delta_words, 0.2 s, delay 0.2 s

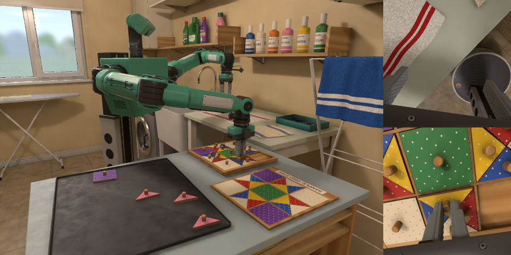R 203 396 1028, 0 100 -1, 88 1 48, 11. L 213 218 1612, 0 100 0, -50 0 -87, 110. Base. Camera 439, 0 26 96, 100 1 0

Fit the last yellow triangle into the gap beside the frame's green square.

R right 2 down 5 near 1 tipaway 0 close 11 L right 0 tipaway 0 B500500500
